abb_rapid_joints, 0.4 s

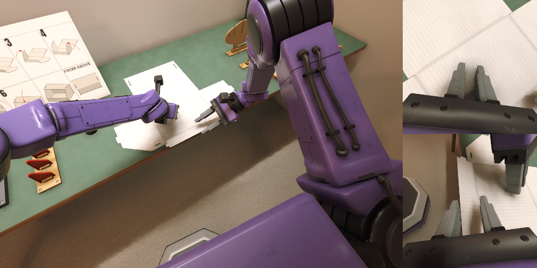R joints 126 -2 -20 106 106 -86 20, 478 -196 32, 12 79 -59, 92 13 37, 36. L joints 104 -1 54 78 69 37 47, 592 -119 20, 49 -36 -80, -60 -80 -1, 20. Torso joints 616. Camera 111 -28 580, 51 -23 -83, -41 -91 0
T_ROB_R: MoveAbsJ [126.4,-1.6,-19.7,106.2,105.7,-85.9,20.3], vmax, fine, tool0;
T_ROB_R: g_MoveTo 36.0;
T_ROB_L: MoveAbsJ [103.6,-1.0,54.4,77.6,68.6,37.2,47.2], vmax, fine, tool0;
T_ROB_L: g_MoveTo 19.5;
Set_torso [615.9];

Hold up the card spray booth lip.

T_ROB_R: MoveAbsJ [123.0,-2.9,-19.4,90.1,94.1,-93.9,56.7], vmax, fine, tool0;
T_ROB_R: g_MoveTo 33.8;
T_ROB_L: MoveAbsJ [102.5,-1.6,54.3,76.5,70.4,37.4,45.1], vmax, fine, tool0;
T_ROB_L: g_MoveTo 19.8;
Set_torso [614.6];
